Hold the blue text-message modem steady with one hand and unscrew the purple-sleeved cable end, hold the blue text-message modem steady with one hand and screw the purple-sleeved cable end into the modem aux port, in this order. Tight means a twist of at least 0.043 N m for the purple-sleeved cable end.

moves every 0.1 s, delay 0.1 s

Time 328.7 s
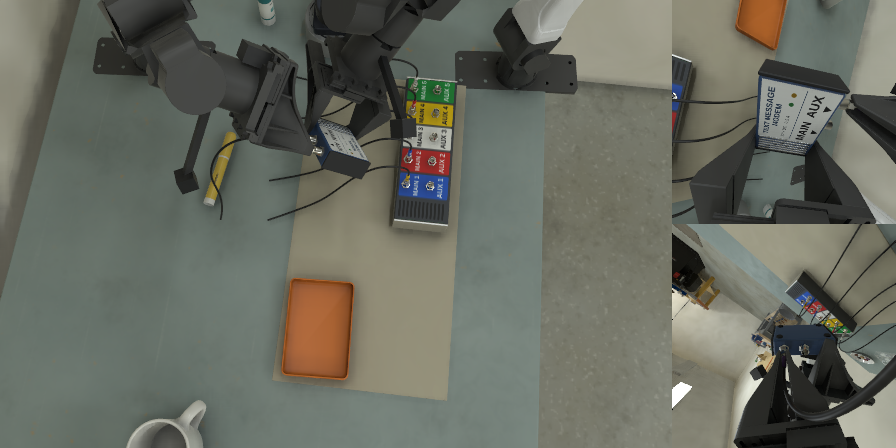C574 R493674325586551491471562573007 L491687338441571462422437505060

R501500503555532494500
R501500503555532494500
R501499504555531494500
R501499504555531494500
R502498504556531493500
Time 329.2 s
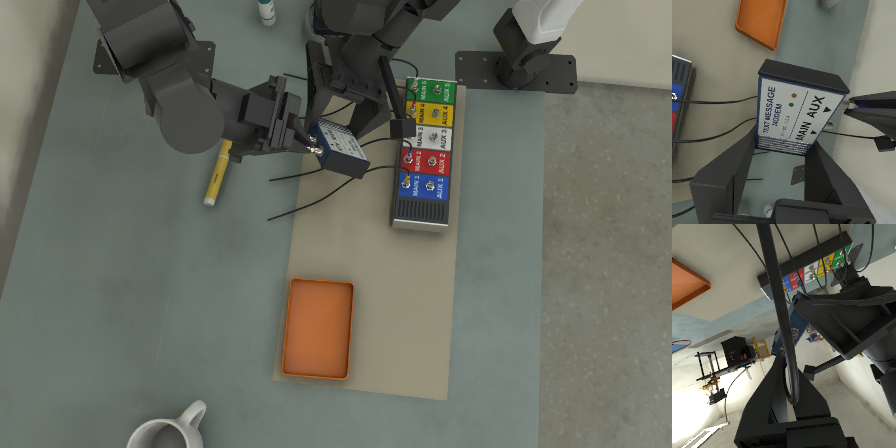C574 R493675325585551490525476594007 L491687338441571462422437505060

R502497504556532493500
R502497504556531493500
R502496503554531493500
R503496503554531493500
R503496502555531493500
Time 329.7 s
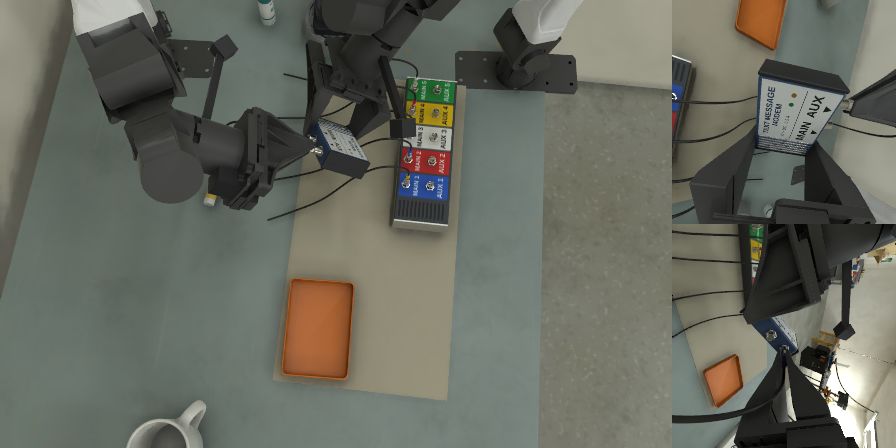C574 R493675326585552490553416513007 L491687338441571462422438505060

R502496501554532492500
R502497501550530493508
R502497500534520495500
R501497500513508498512
R500497501484491501500
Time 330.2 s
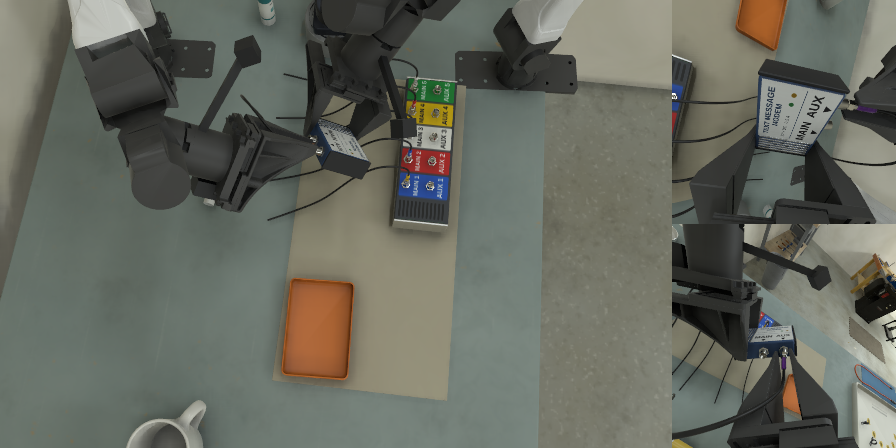C574 R493675326586551492531436430025 L491687338441571461422437505060

R499498501460477503500
R498497500447469504500
R499498500445467505500
R499500500445467506500
R499501499445468506500
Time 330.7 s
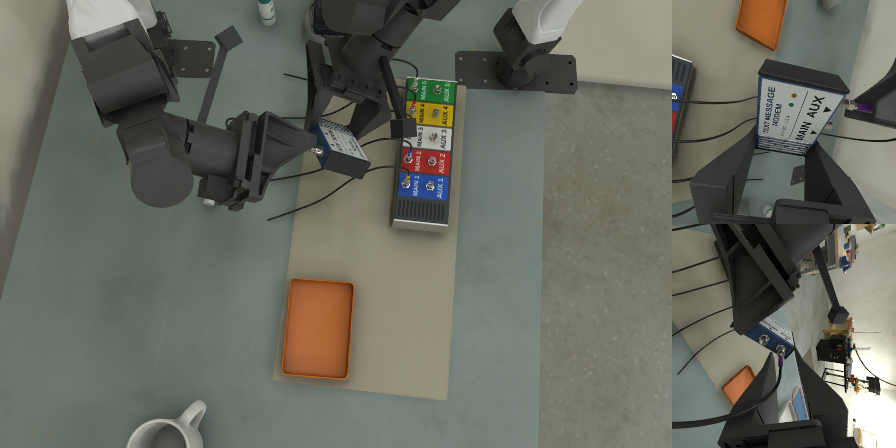C574 R493674327586550491551414507027 L491687338441571461422437504060

R499501499445468506500
R500500499444468506500
R500498499443467506500
R500496499444467505500
R500497499444468505500
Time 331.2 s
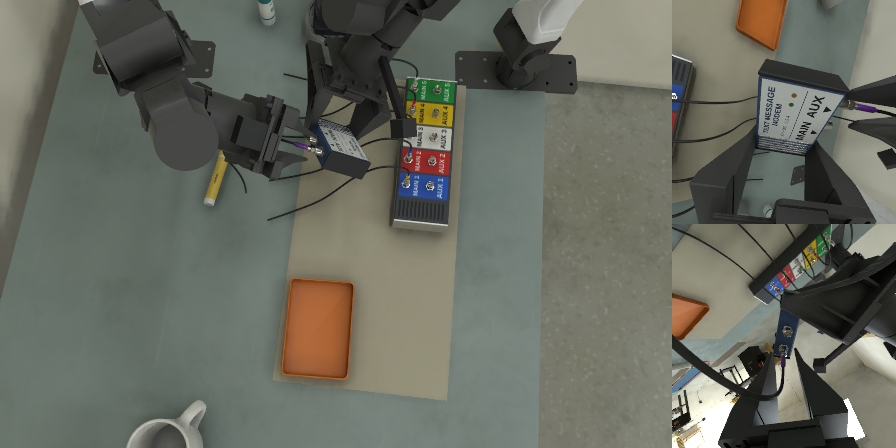C574 R493674326586551491526472592027 L491687338441571461422437505060

R500499500445468506500
R501500500444467506500
R502500499444467505495
R502499499444467505500
R501498499448470505484
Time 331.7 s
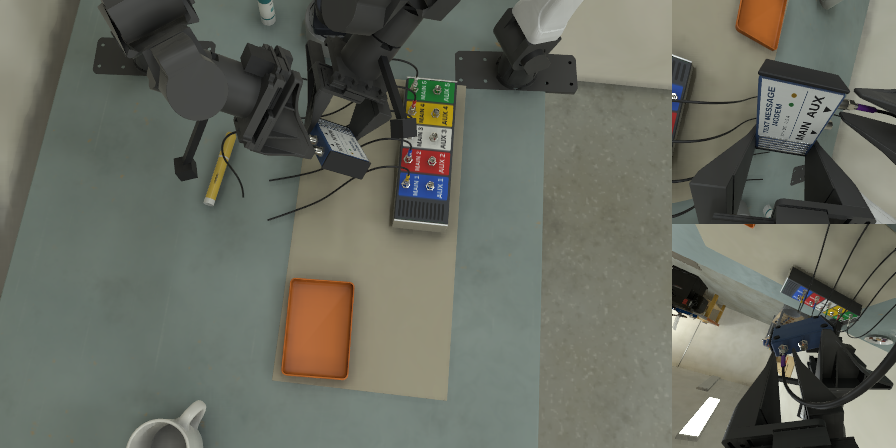C574 R493674326586551492471561574022 L491687338441571461422437505060

R501498500467481503500
R500499500492496500500
R500500500520512497500
R501501502540524496497
R500501501551530495504
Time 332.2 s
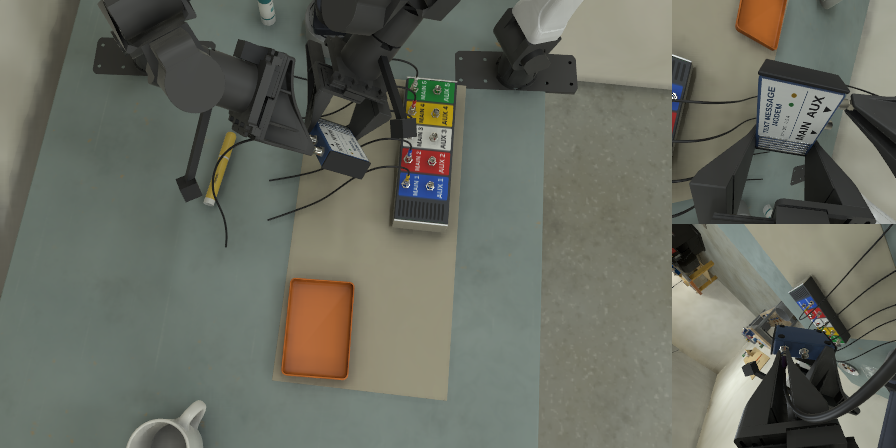C574 R493674325586550491463573558007 L491687338441571462422437505060

R499500501555532495500
R501500503556532494500
R501500504555532494500
R501499504555532494500
R501499504555531494500
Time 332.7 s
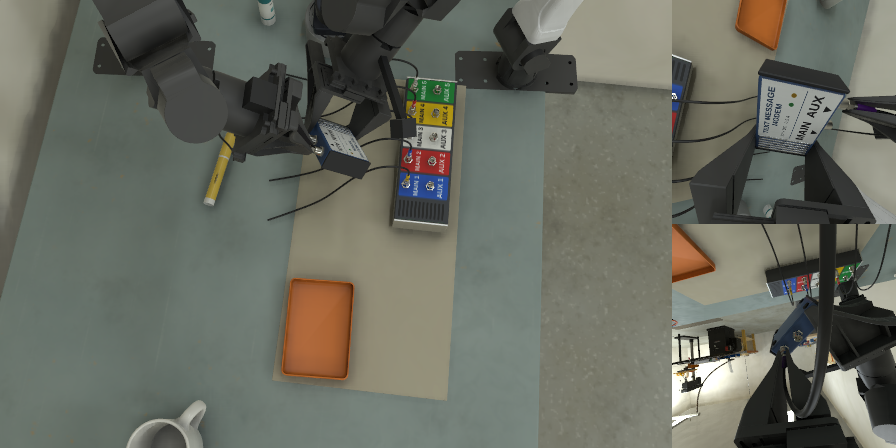C574 R493675325585551490515495599007 L491687338441571462422437505060

R501498504556531493500
R501498504555531493500
R502497504555531493500
R502497504556532493500
R502496503555531493500
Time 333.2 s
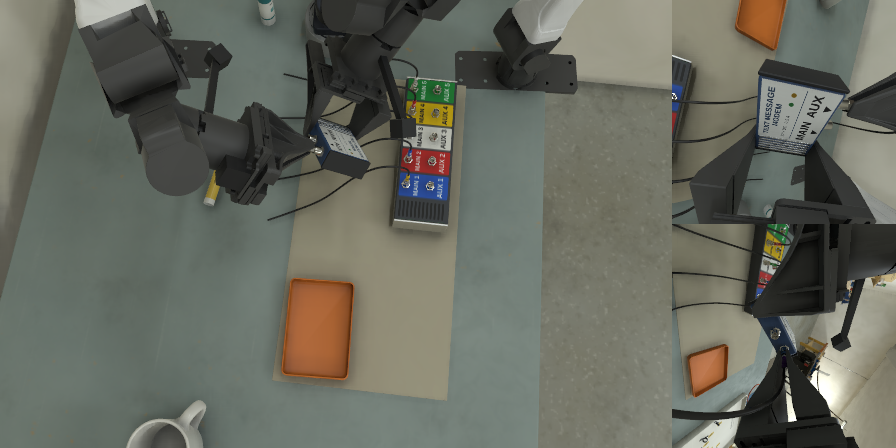C574 R493675326585552490552421534007 L491687338441571462422437505060

R503496502555531492500
R503496502554531492500
R502497501550529493510
R502497500534520495508
R502498500513508497516
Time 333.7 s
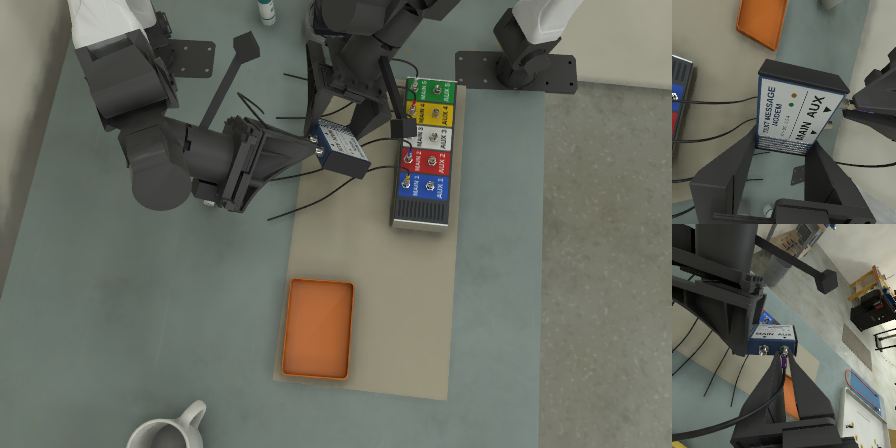C574 R493675326585551491534432435017 L491687338441571461422438505060

R500497501484491500500
R499497502460476503500
R499497500448469505500
R499498500445467505500
R499499500445467506500
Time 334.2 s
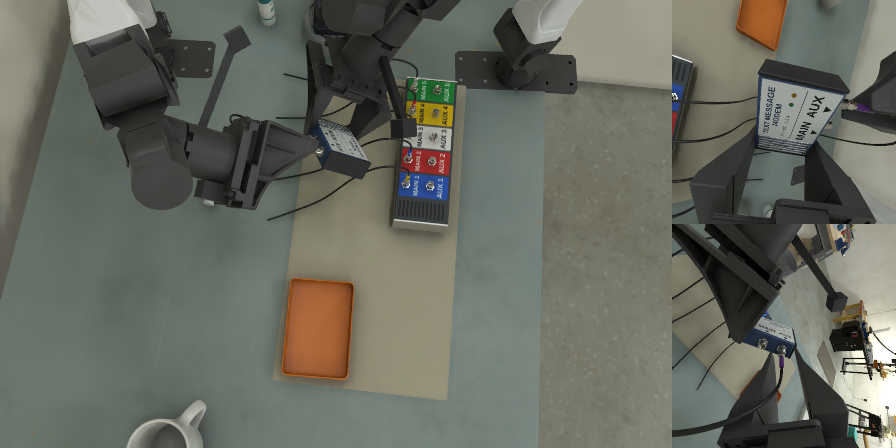C574 R493674326586550491550413496028 L491687338441571461422438505060

R499500500445467506500
R499500499444467506500
R499501499445468506500
R499498499445468506500
R500496500443467505500
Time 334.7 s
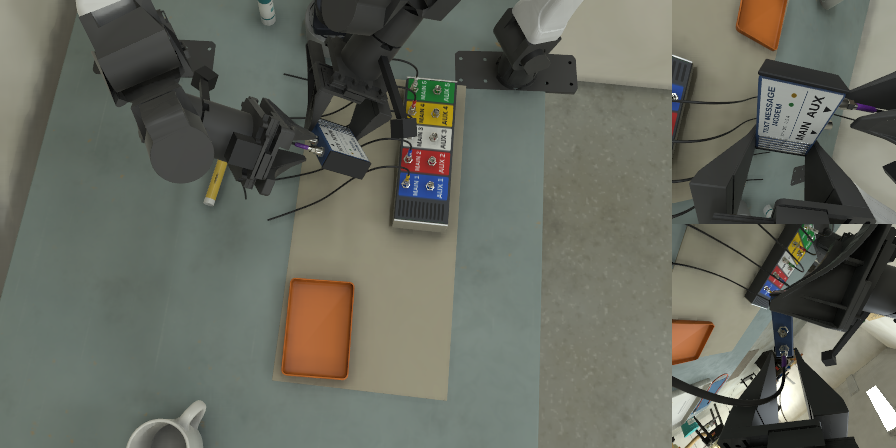C574 R493675326586551491536453581028 L491687338441571461422438505060

R500496500443467505500
R501499500444467506500
R501500499445468506500
R502500499445468505495
R501499499444467505500
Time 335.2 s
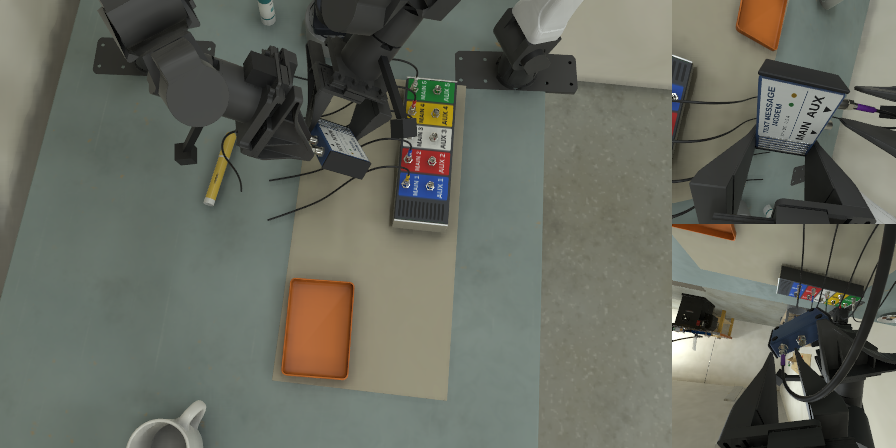C574 R493674326586551491482545587026 L491687338441571461422438505060

R501497499447469505500
R501497500464480503500
R501498500484492501500
R500499500496498500500
hold
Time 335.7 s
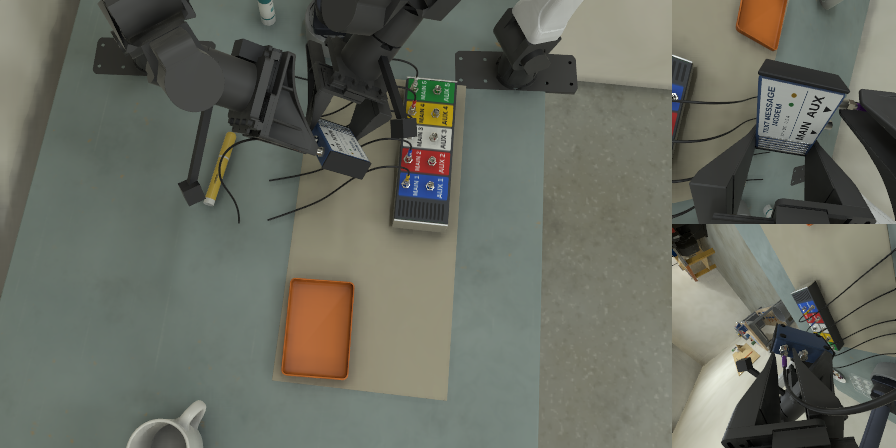C574 R493674325586551491455582537023 L491687338441571461422438505060

hold
hold
hold
hold
hold
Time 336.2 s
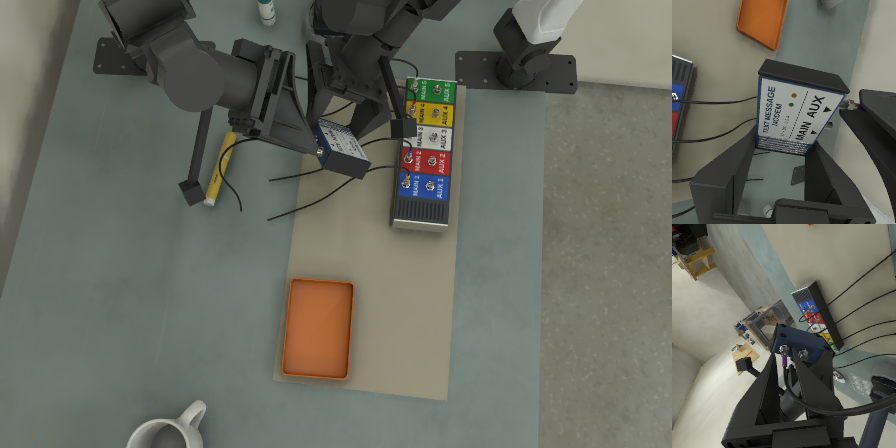C574 R493674325586551491455582537023 L491687338441571461422438505060

hold
hold
hold
hold
hold
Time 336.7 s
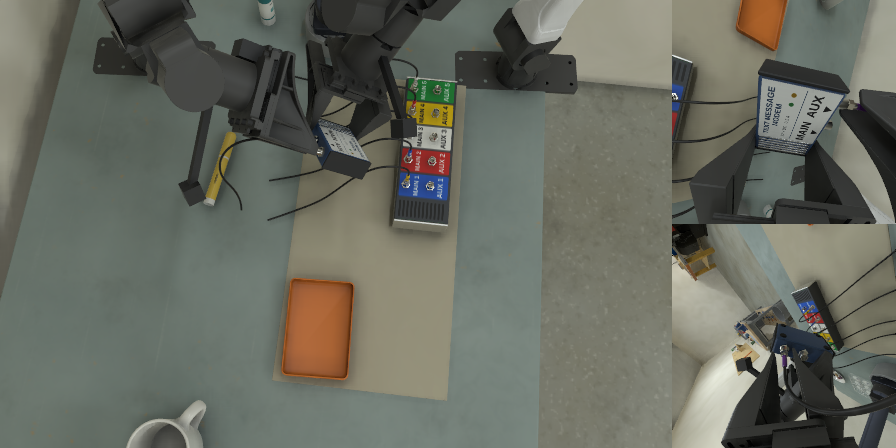C574 R493674325586551491455582537023 L491687338441571461422438505060

hold
hold
R500499501500500500484
hold
R500499500
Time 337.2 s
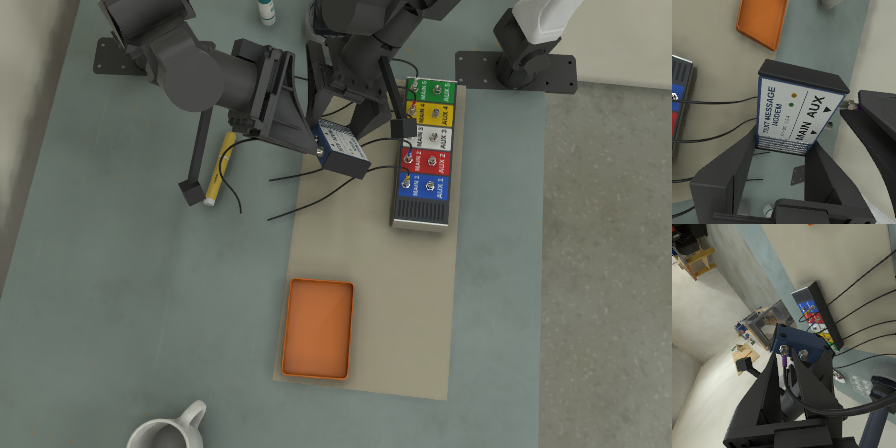C574 R493674326586551491455582537010 L491687338441571461422438504060

hold
R500499500501500499500
R500499500516510498497
R501500502537522496500
R499500501551530495500
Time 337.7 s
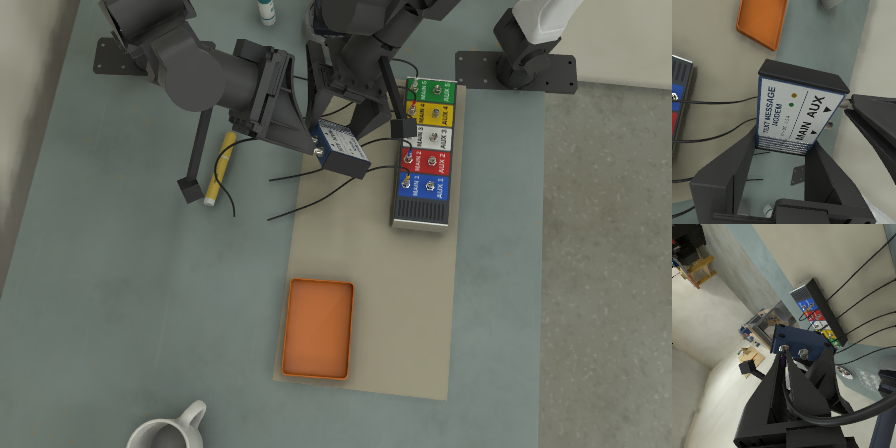C574 R494674325586551491461576552008 L491687338441571461422437504060

R499500501554532494500
R500500503545526495500
R500499503532517497500
R501499503523512497500
R501499503520511497500
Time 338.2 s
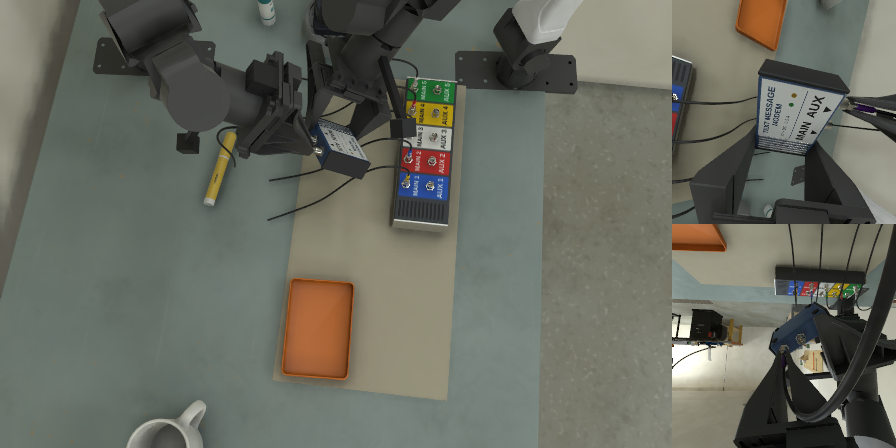C574 R493674325586551490499520598008 L491687338441571461422438505060

R501499503520510498500
R501499504521511498500
R501499504532517496500
R501499504544524494500
R502499504540522495500
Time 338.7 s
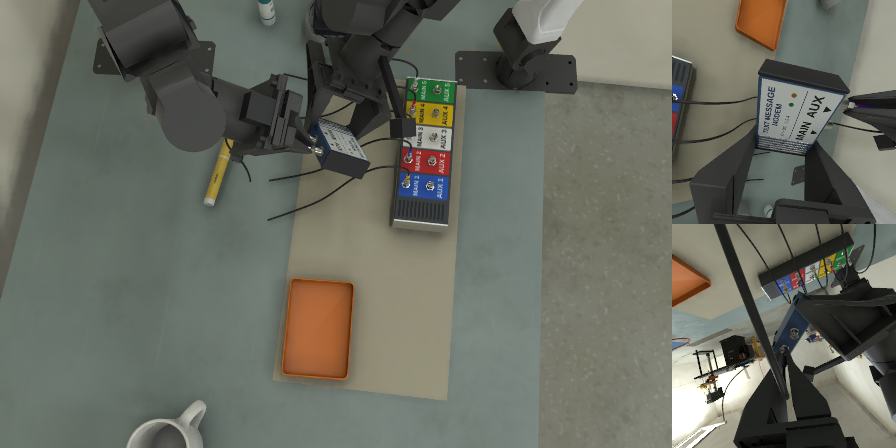C574 R493675325586551490524479595008 L491687338441571461422438505060

R502498504525513497500
R501498503515507498500
R501498503512505498500
R502497503511505498500
R502497503511505498500
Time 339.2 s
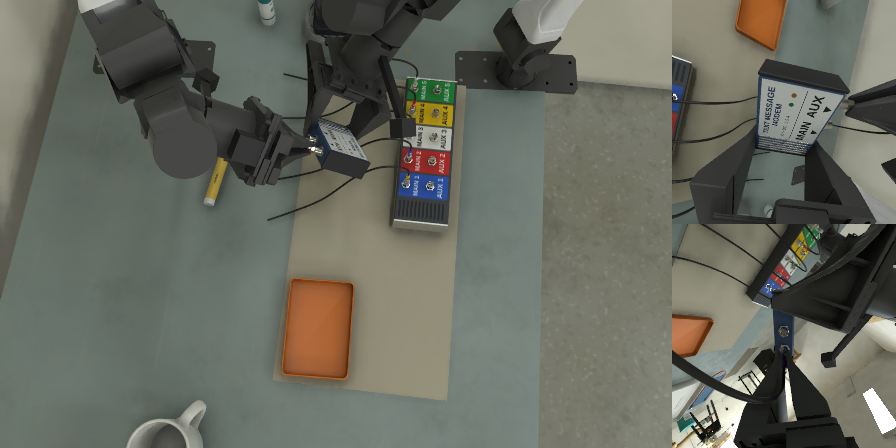C574 R493675325585551490540448575008 L491687338441571461422438505060

R502497504512505498500
R502497504512505498500
R502497503511505498500
R502497503511505498500
R502497503512505497500
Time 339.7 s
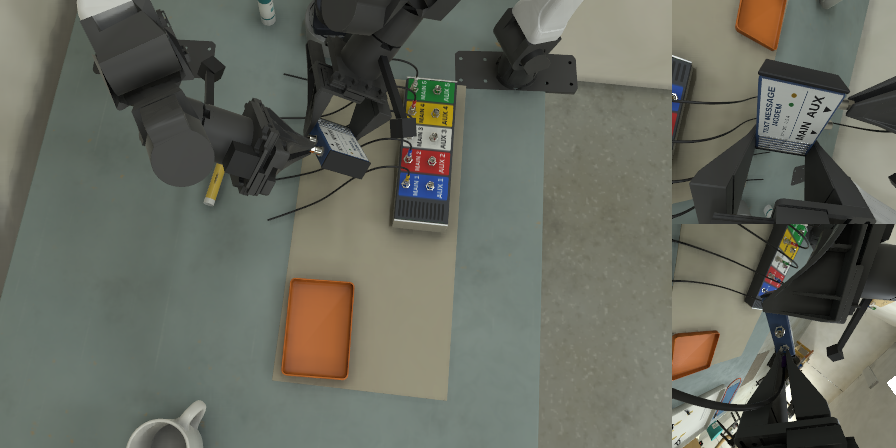C574 R493675326585552490546436562007 L491687338441571461422438505060

R502497503512505497500
R502497504518509497500
R502497504525513496500
R500500500497498500500 L500500500500500500500
hold
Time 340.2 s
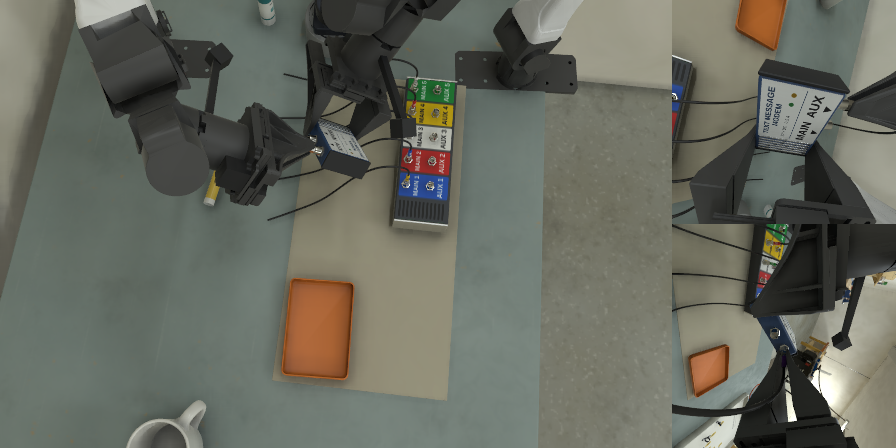C574 R493675326585552490551424541008 L491687339441571462422438505060

hold
hold
hold
hold
R500498499507505499500 L498491495497498504500
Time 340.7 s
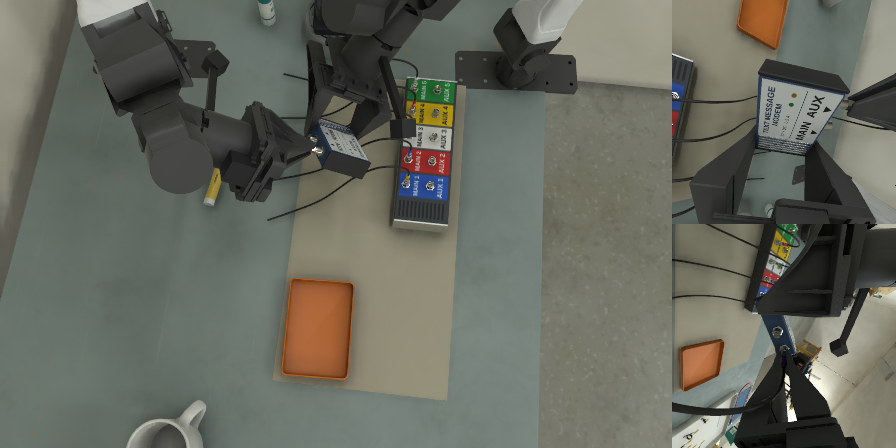C574 R493676326585552490548430553008 L491688339441572462422438505060

R500498499515510498500 L497485493496497506500
R500498500518511498500 L497485493496497506500
R500500501516509498500
R500501500512506498500
R500501500508504499500
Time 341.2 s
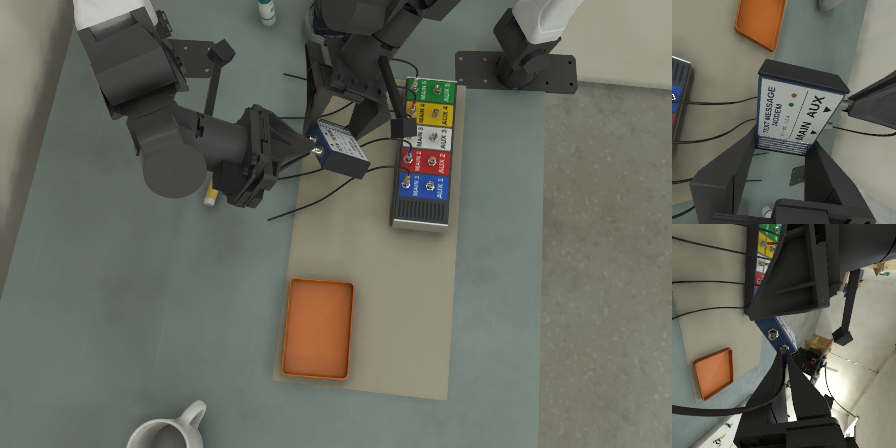C574 R493675325585551489552421534008 L491687338440570461423437505060

hold
hold
hold
R500501500505503500512
hold
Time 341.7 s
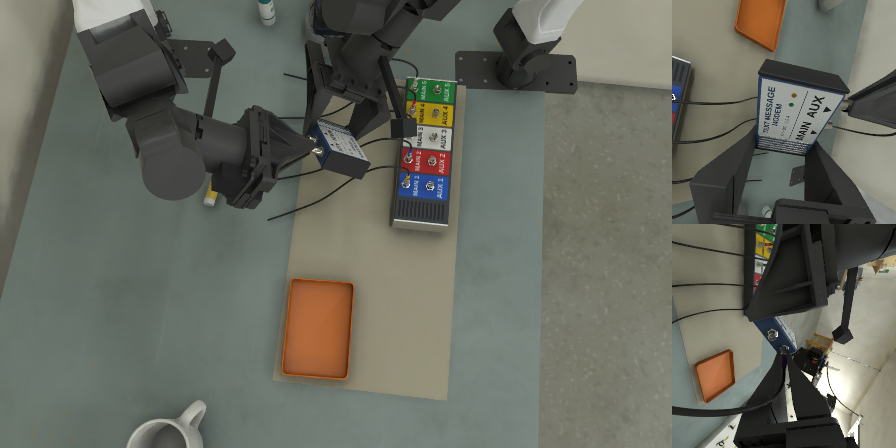C574 R493675326585551490552421533008 L491687338440570461423437505060

hold
hold
hold
hold
R500502500503501500518
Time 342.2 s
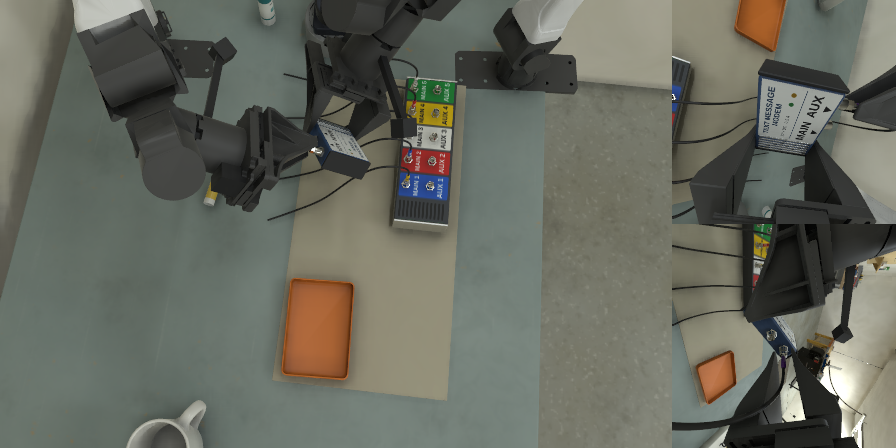C574 R493675326585551489552420531020 L491687338440570461423437505060

R496500500502501500500
R491496501501500500517
R487491499495497501500
R488485494486492502518
R491479487480488502500
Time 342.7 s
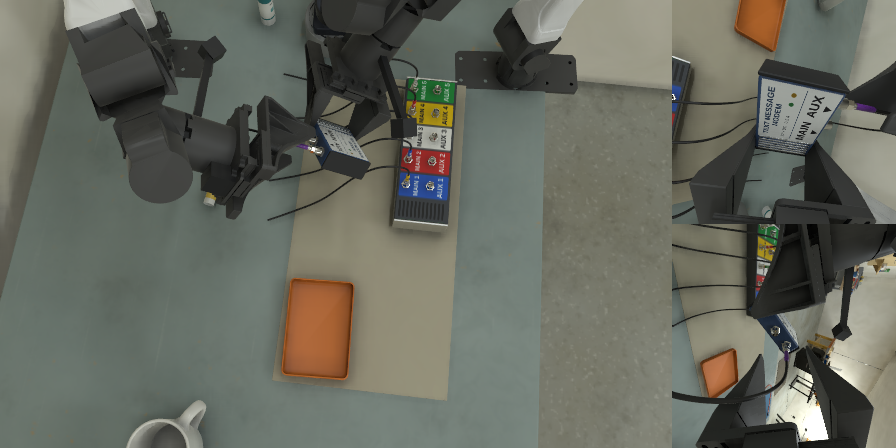C574 R489673325585552490552422535066 L491687338440570461423437505060

R494476482479487502500
R497479482482489502500
R499484486488492501500
R500489492494495501500
hold
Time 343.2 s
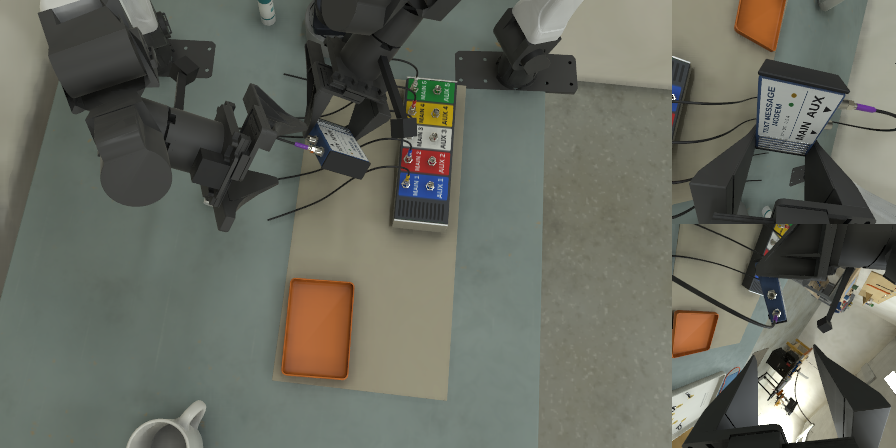C574 R487664318585551489545438564073 L491687338440570461423437505060

hold
R499500499500500500500
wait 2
R496501499500501500500 L498486492497497505500
R490503497501503500500 L498484487498496505500
R479507497501507500500 L497481480501492506500
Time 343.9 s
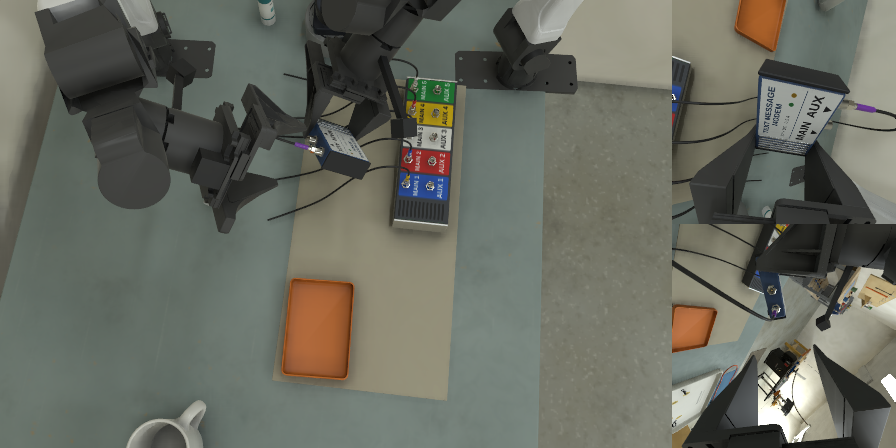C574 R487663317585551489545439566073 L491687338441570461423437504060

R468510497501511500500 L496479474505487507500
R461511498500513500500 L496480468509482508500
R461512498500513500500 L498482463512478509500
R465512500500512500500 L499486461513474510500
R471512501501511500500 L501489462514473510500
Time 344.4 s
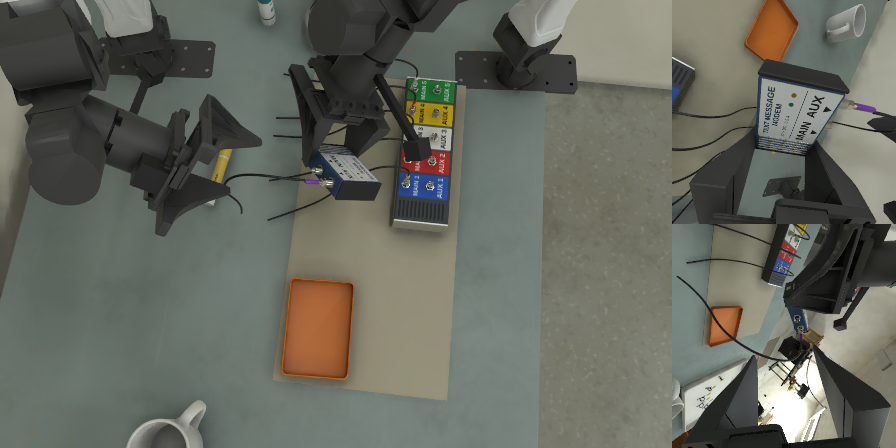C574 R472668316582552476556438555073 L491682326446572457429433478060

R478509502501508500500 L502492464514472510500
R485505501500505500500 L503494464514471510500
R491502500499503500500 L504497466513471510500
L505500466512471510500
L506502467512471510500
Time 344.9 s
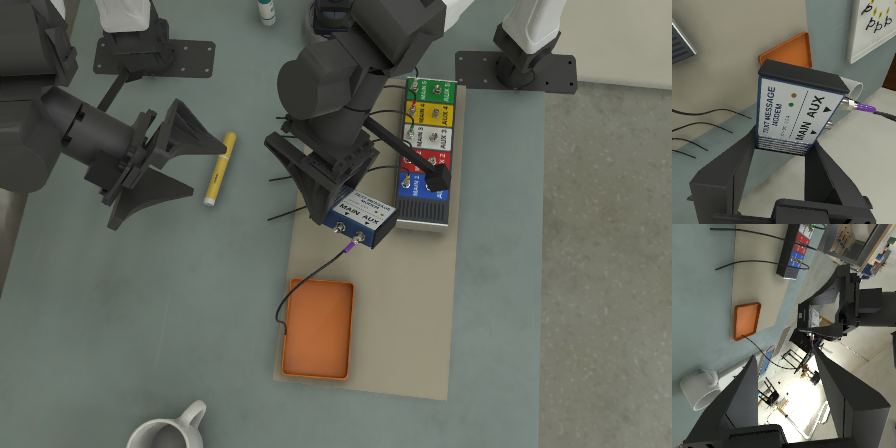C574 R462672316578553467563438547073 L493683309456577454460438433060

L506504467512471510500
L507506468511470510500
L508507470510470510500
L508509471510470510500
L509510472510471509500
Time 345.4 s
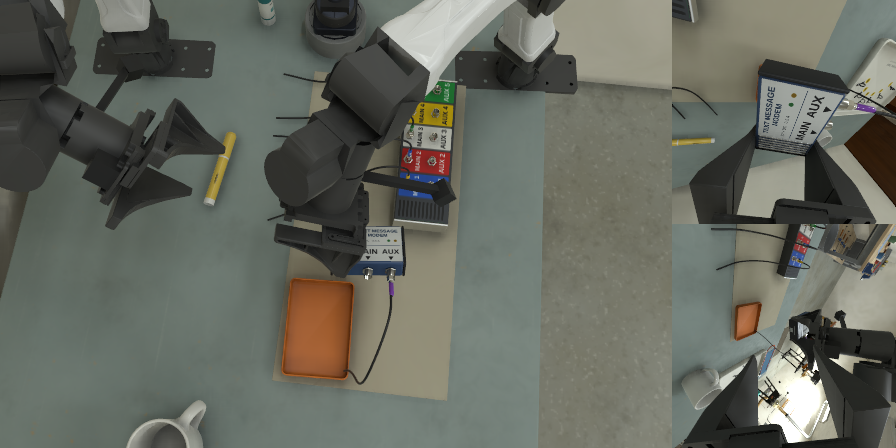C574 R462672316578553467563438547073 L496688295467582453509454412060

L510512472510470509500
L512513474510470509500
L512516474510469509500
L512519475509469508500
L513521476509469508500
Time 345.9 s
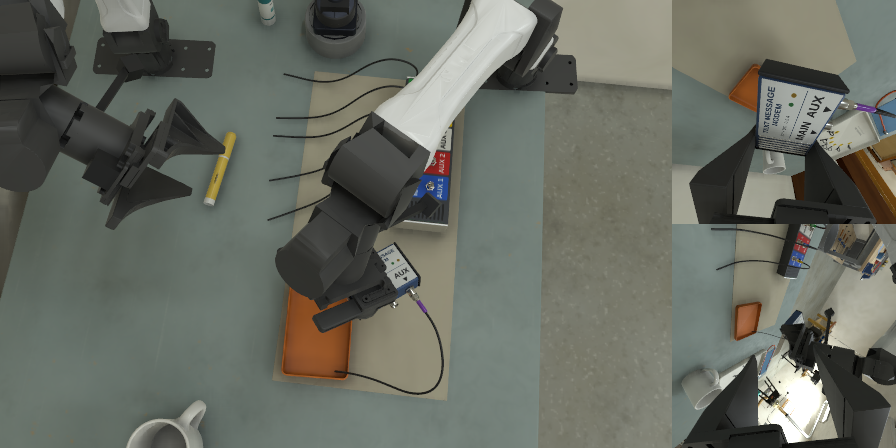C574 R462672316578553467563438547073 L501696282477586455558475422060

L515524477509469508500
L516525477508469507500
L517528478508469507500
L516529480507471506500
L516531483507473505500
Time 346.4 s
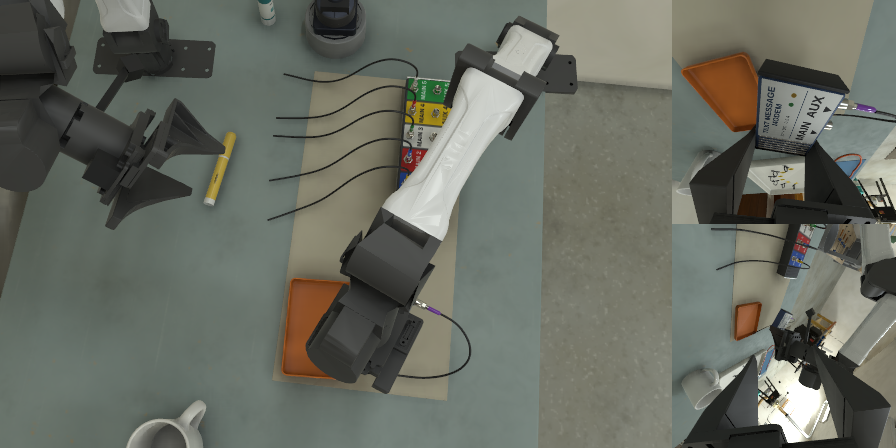C574 R462672316578553467563438547073 L507708270487590458592495461060

L515530487507477504500
L515530492506481503500
L513524496504486501500
L508514496501492501500
L503505495499496501500
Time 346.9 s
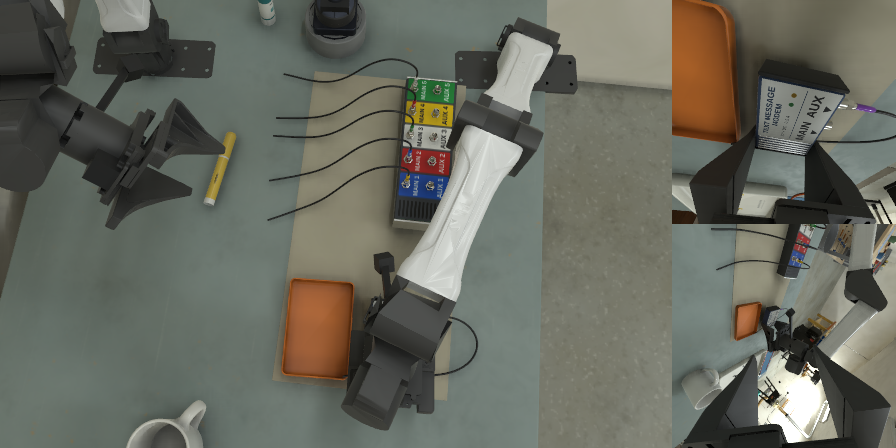C574 R462672316578553467563438547073 L513726264495593464600504497060

L502504497
L501503498499498500500
L501502498
L502501498
hold
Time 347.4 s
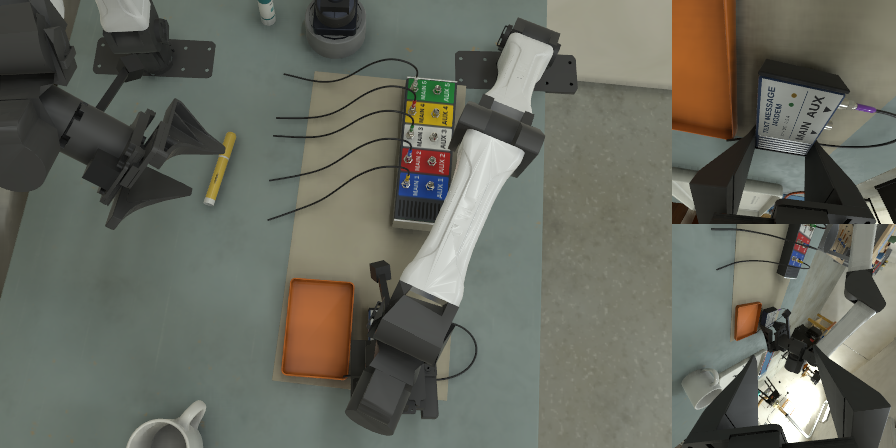C574 R462672316578553467563438547073 L514729263496593464600504500060

hold
L502499499499499500515
hold
L501500499
hold
L502497498
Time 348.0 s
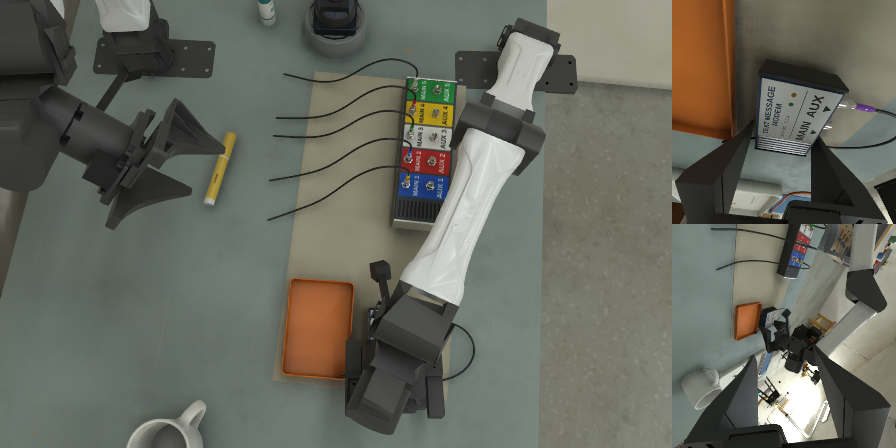C574 R462672316578553467563438547073 L514729264496593464600504500075

L502491499
L502483502
L502470505497499501500
L505458507495499501500
L504452509493499501500
L503455509492500501500
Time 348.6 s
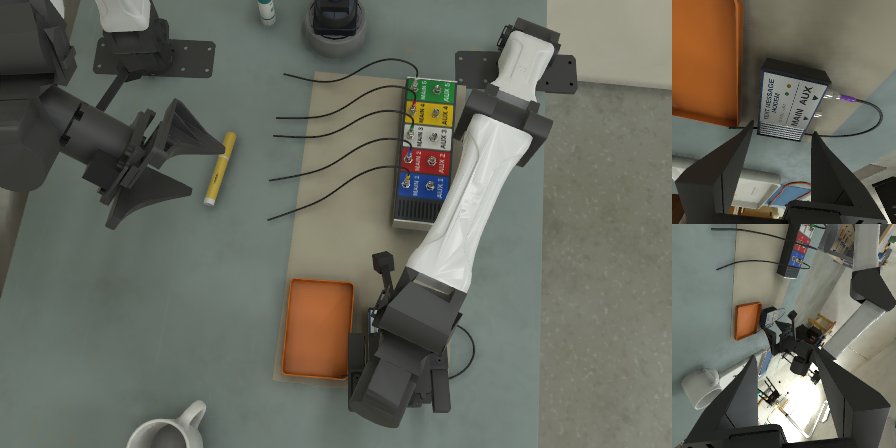C574 R462672316578553467563438547073 L515720266496593462600505500075

L503464510493500500500
L503472508493500500500
L502480505494500500500
L501486503495500501500
hold
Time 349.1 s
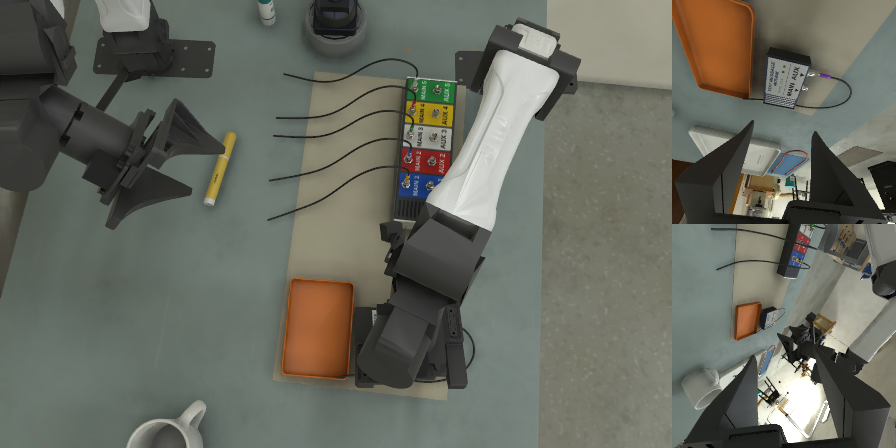C574 R462672316578553467563438547073 L516704270496588453600505500075

hold
hold
hold
hold
hold
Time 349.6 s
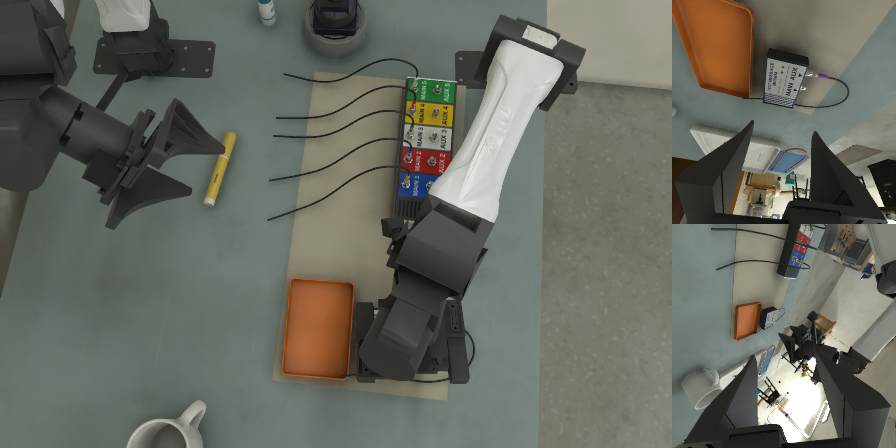C574 R462672316578553467563438547073 L516703271495587452600506500075

hold
hold
hold
hold
hold
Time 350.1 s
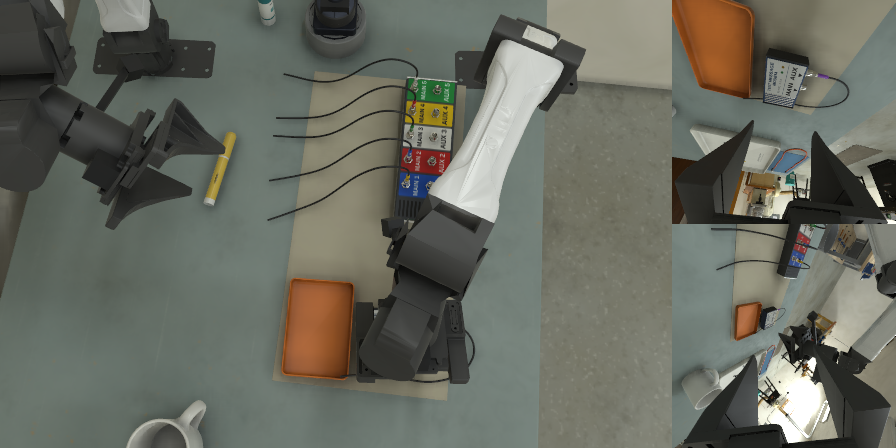C574 R462672316578553467563438547073 L516703271495587452600506500075

done
